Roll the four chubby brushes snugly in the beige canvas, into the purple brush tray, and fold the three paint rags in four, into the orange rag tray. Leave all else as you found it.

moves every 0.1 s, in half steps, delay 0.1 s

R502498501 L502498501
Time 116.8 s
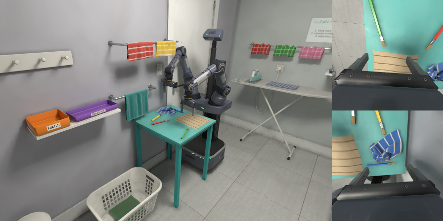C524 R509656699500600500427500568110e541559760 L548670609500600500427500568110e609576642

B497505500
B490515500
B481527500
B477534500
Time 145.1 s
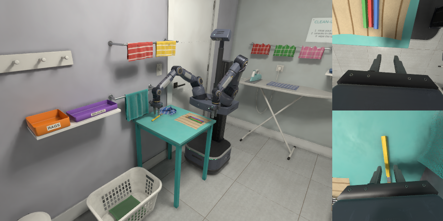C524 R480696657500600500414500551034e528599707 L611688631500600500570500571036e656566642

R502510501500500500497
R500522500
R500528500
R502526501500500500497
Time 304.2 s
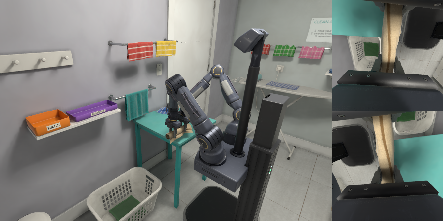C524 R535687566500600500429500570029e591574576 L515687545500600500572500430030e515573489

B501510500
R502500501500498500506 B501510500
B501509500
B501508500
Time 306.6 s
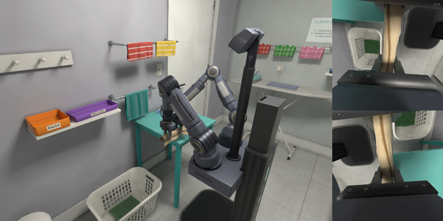C524 R526687557500600500428501570028e582574567 L505687536500600500571500430030e505573480

B501506500
B501506500
B500507500
B500507500
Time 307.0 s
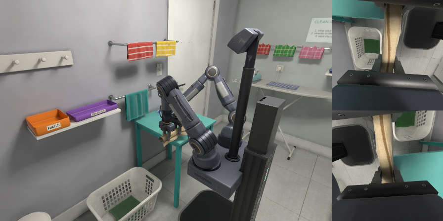C524 R524687556500600500428500570028e580574566 L504687535500600500571500430030e504573479

B500508500
B501508500
B501509500
B501509500
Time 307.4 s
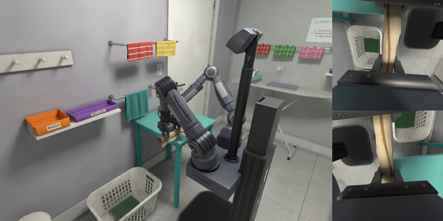C524 R522687553500600500428500570028e578574563 L501687532500600500572500430030e502573477

B501510500
B501510500
B501511500
B500511500
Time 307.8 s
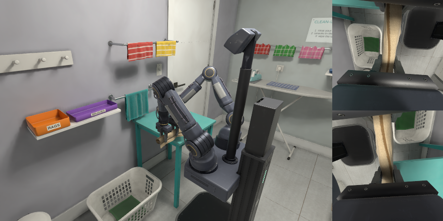C524 R519687551500600500428500570028e575574561 L498687530500600500572500430030e498573474

B500511500
B501511500
B501511500
B501511500
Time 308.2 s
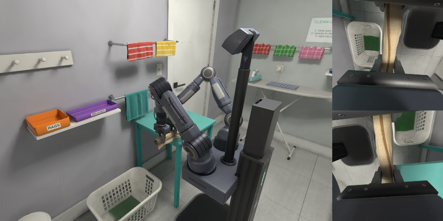C524 R515687547500600500428500570028e571574557 L494687526500600500572500430030e494573470

B501511500
B501511500
B501511500
B501511500
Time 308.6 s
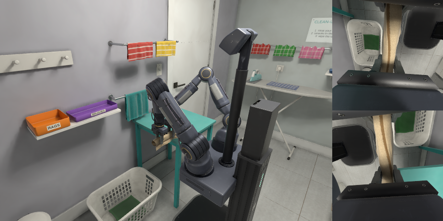C524 R512687544500600500428500570028e567574553 L491687523500600500572500430030e491573467

B501510500
B500510500
B500510500
B501510500
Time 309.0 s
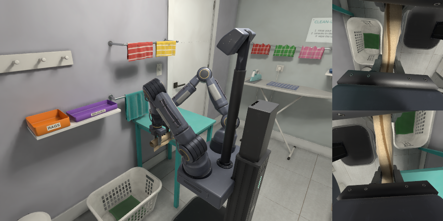C524 R509687541500600500428501570028e564574550 L488687520500600500572500430030e488573464

B501509500
B501509500
B501509500
B500508500
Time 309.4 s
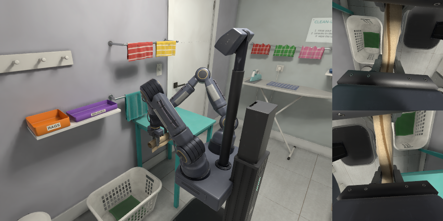C524 R506687538500600500428501570028e562574548 L485687517500600500572500430030e485573462

B500507500
R503498499 B500506500
B501506500
B501506500
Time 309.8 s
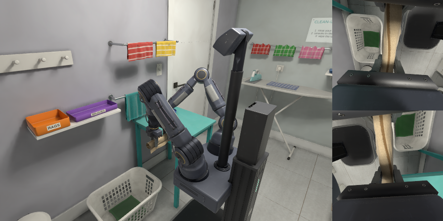C524 R504687536500600500428500570028e559574546 L483687515500600500572500430030e483573459

B501505500
B500504500
B500503500
B500503500
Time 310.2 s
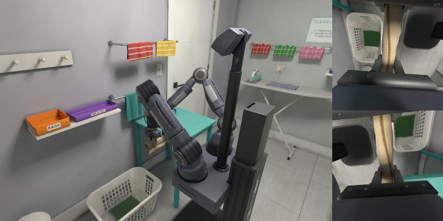C524 R502687535500600500428501570028e558574545 L481687514500600500572500430030e481573458

hold
hold
hold
B500501500
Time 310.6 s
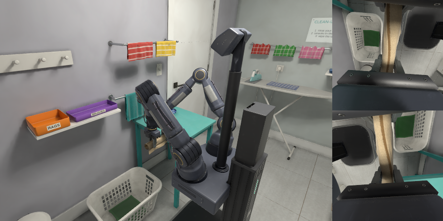C524 R501687534500600500428500570028e557574544 L481687513500600500572500430030e481573457

hold
B500502500
B500503500
B500504500
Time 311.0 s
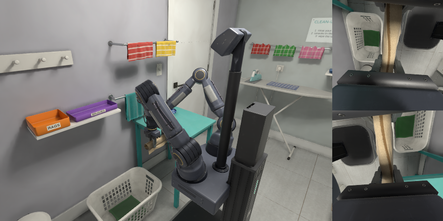C524 R501687534500600500428500570028e557574544 L480687513500600500572500430030e480573457

B501504500
B501504500
B500505500
B500506500
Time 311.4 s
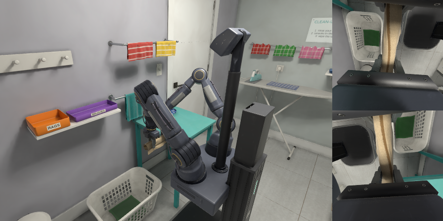C524 R500687533500600500428500570028e556574543 L479687512500600500572500430030e479573456

B500507500
B501508500
B501508500
B501508500
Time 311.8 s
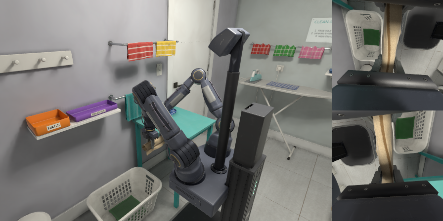C524 R497687530500600500428500570028e553574540 L477687509500600500572500430030e476573453

B500508500
B500509500
B501510500
B501510500
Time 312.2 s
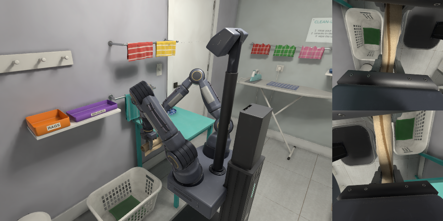C524 R495687528500600500428500570028e550574538 L474687507500600500572500430030e474573451

B501510500
B501510500
B501511500
B501511500
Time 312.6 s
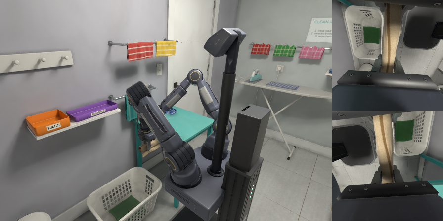C524 R491687525500600500428500570028e547574535 L471687504500600500572500430030e470573448

B501511500
B501511500
B500511500
B500511499
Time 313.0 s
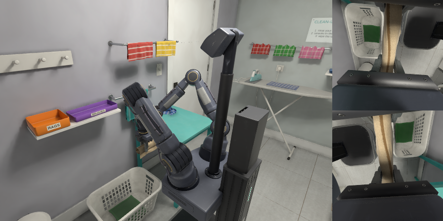C524 R488687522500600500428500570028e543574531 L467687501500600500572500430030e467573445

B501511500
B501511500
B501511500
B501511500
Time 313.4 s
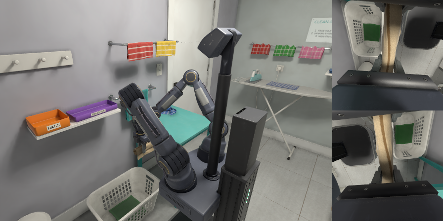C524 R485687519500600500428500570028e541574529 L464687498500600500571500430030e464573442

B501510500
B501510500
B501509500
B500509500
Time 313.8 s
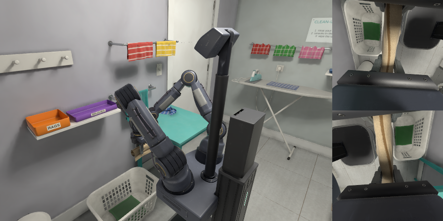C524 R481687516500600500428500570028e537574525 L460687495500600500571500430030e460573439

B500509500
B501509500
B501508500
B500507500
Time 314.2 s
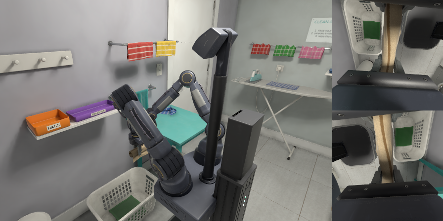C524 R479687513500600500428500570028e535574523 L458687492500600500571500430030e458573437

B500506500
B501506500
B501505500
B500504500
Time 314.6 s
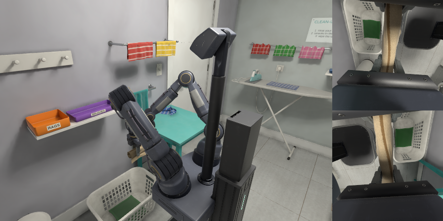C524 R477687511500600500428500570028e533574521 L456687490500600500571500430030e456573435

B500504500
B500503500
B500503500
hold
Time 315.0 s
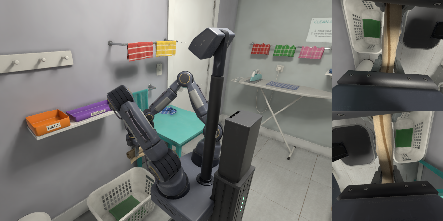C524 R475687510500600500428500570028e531574520 L455687489500600500571500430030e455573434

hold
hold
B500501500
B501502500
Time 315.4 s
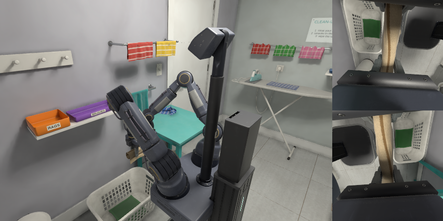C524 R475687510500600500428500570028e531574520 L454687489500600500571500430030e455573433

B501503500
B500504500
B500505500
B500506500
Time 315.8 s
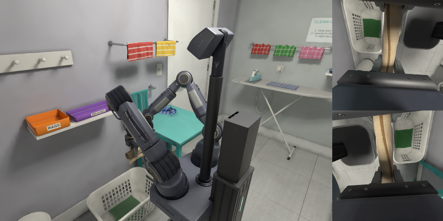C524 R474687509500600500428500570028e530574519 L453687488500600500571500430030e453573432

B501507500
B501508500
B501508500
B500509500
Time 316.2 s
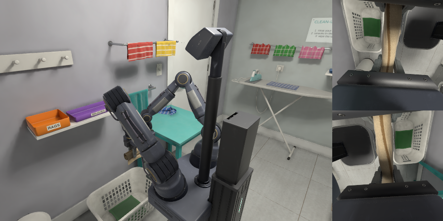C524 R472687507500600500428500570028e528574517 L451687486500600500571500430030e452573431

B500509500
B501510500
B501511500
B501511500
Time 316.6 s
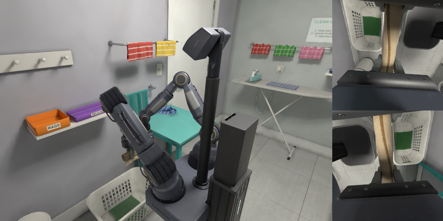C524 R469687505500600500428500570028e525574515 L449687484500600500571500430030e449573428

B501511500
B501511500
B501511500
B501510500
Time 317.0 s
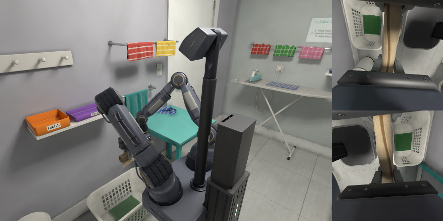C524 R465687501500600500428500570028e521574511 L444687480500600500571500430030e444573424

B501510500
B500510500
B500510500
B501509500
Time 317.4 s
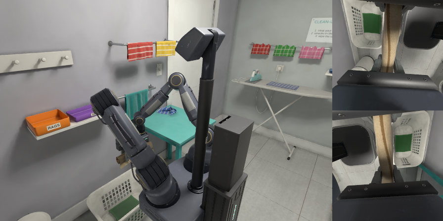C524 R462687498500600500428500570028e518574508 L441687477500600500571500430030e441573421

B501509500
B501508500
B500507500
B500505500
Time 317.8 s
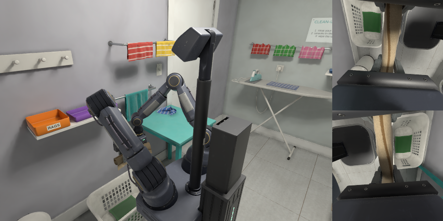C524 R459687496500600500428500570028e515574505 L439687475500600500571500430030e439573419

B500504500
B501504500
B500503500
B500502500
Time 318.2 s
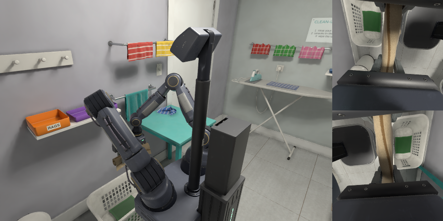C524 R458687494500600500428500570028e514574504 L437687473500600500571500430030e437573418

hold
hold
hold
hold
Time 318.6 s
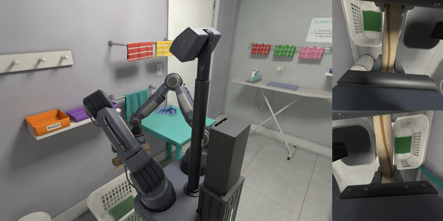C524 R458687494500600500428500570028e514574504 L437687473500600500571500430030e437573417

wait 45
B501500500
B503500500
B505499501
B506499501
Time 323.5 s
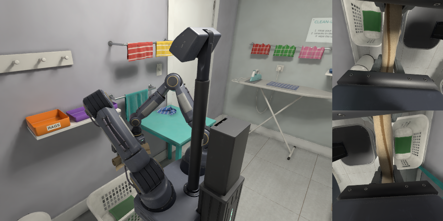C524 R457687495500600500428500570028e513574505 L437687474500600500571500430030e437573418

B507499501
B508499501
B509498502
B510498502
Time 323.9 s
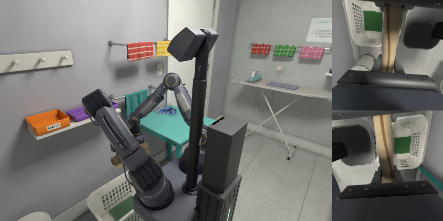C524 R455687497500600500428500569028e511574507 L435687476500600500572500430030e435573420

B510498502
B510499502
B510499502
B510498501
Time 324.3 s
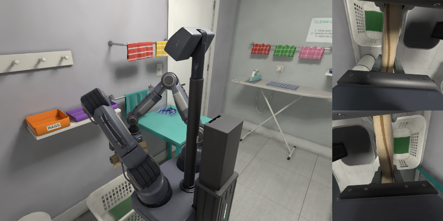C524 R452687500500600500428500569028e507574511 L431687479500600500572500431030e432573423

B509498501
B508499501
B507499501
B506499501
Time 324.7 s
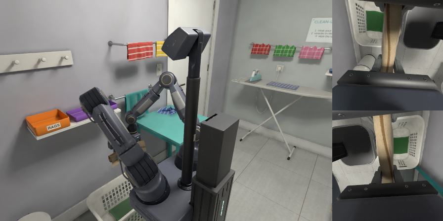C524 R450687503500600500427500569028e506574513 L429687481500600500572500431030e430573425

B505499501
hold
B501500500
B501500500
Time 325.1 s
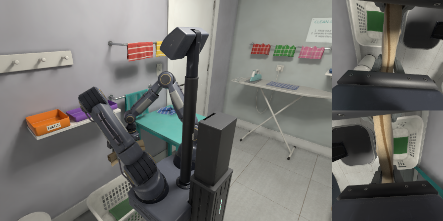C524 R448687504500600500427500569028e504574515 L428687483500600500572500431030e429573427

B502500501
B504499501
B505499501
B507499501
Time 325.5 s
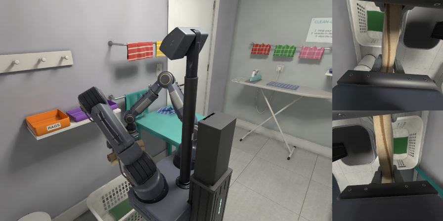C524 R447687505500600500427500568028e503574516 L427687483500600500573500431030e428573428

B508499501
B509498501
B509498502
B510498502
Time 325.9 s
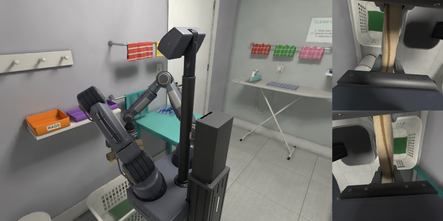C524 R445687507500600500427500568028e500574519 L425687486500600500573500431030e426573430

B510499501
B510499501
B510498502
B510498502
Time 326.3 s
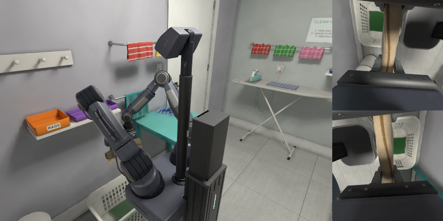C524 R442687510500600500427500568028e497574522 L422687489500600500573500432030e423573433

B509499501
B507499501
B505499501
B504499501
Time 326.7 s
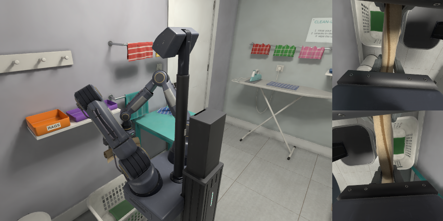C524 R439687513500600500426501568028e495574524 L419687491500600500573500432030e421573435

B503500501
hold
B501500500
B503499500
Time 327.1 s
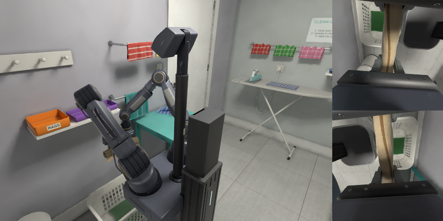C524 R438687513500600500426500567028e494574525 L418687492500600500574500432030e420573436

B505499501
B507499501
B508499501
B510498501
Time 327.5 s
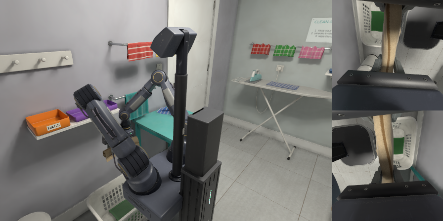C524 R437687515500600500426500567028e493574526 L417687493500600500574500432030e419573437

B510498502
B510498502
B509499502
B508499501
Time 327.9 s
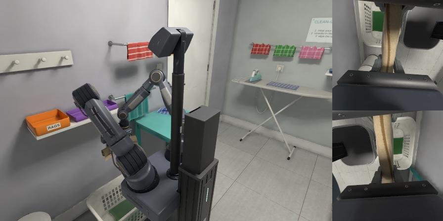C524 R434687518500600500426500567028e490574530 L414687496500600500574500433030e417573440

B506499501
B504499501
B502499500
hold
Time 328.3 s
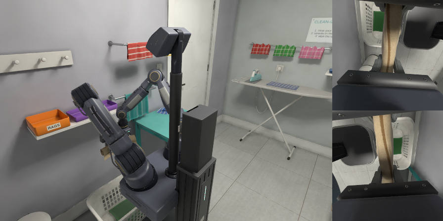C524 R432687519500600500425500567028e488574532 L412687498500600500574500433030e415573442

hold
hold
hold
R497482503503500503500 L497482503503500503500
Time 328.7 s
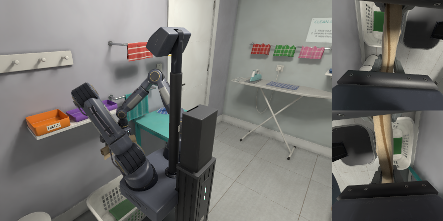C524 R432687520500600500425500567028e488574532 L412687498500600500574500433030e415573442

R493464506504500506500 L493464506504500506500
R492450508506500507500 L492450508506500507500
R492446509506500507500 L490446509506500507500
R486438512506498507500 L486438512506500507500
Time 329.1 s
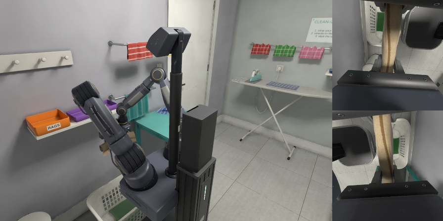C524 R431680521496600503426495567028e491572531 L411680499496600504574505433030e417570439

R483432514507498505500 L483432514506500507500
R481428518507500505500 L482430516504500506500
R479426519506500507500 L479426519504500506500
R475422522508500508500 L475422522506500507500
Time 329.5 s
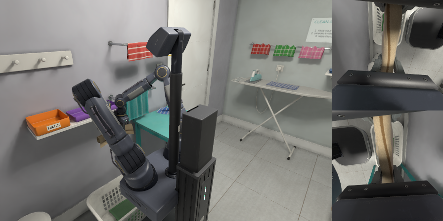C524 R426663525491599507426489566028e499567529 L406663503491599508574512434030e422566431

R473422523508500508500 L473422523506500507500
R469422526506500507500 L469422526506500507500
R465422531506500507500 L465420531506502507500
R461426535506500507500 L461426535506500507500
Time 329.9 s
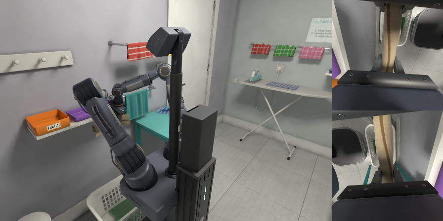C524 R419647531487598512427482566028e502565528 L399647509487598512573518434030e424565429

R456428538506500507500 L456430538506500507500
R452438540506500507500 L453438539506500507500
R450444541508500508500 L450444541506500507500
R447452547508500508500 L447452547506500507500
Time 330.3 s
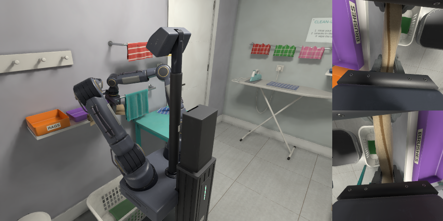C524 R409633540482597516428476565028e498567528 L389633518482597516572524435030e422566434

R447462547506500507500 L447462547506500507500
R445472546506500507500 L445470546506500507500
R449480543508500508500 L449480543506500507500
R452486540508500508500 L452488540508500508500
